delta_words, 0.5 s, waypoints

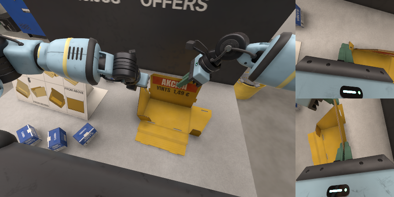R 133 355 354, -49 86 15, 30 0 95, 2. L -40 405 400, 14 85 51, 96 2 -29, 0. Base. Head 12 52. Camera 1299, 0 79 62, 100 0 0

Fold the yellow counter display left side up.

R left 3 down 3 away 1 tipaway 0 close 2 L right 33 near 9 tipaway 0 open 5 B500500500
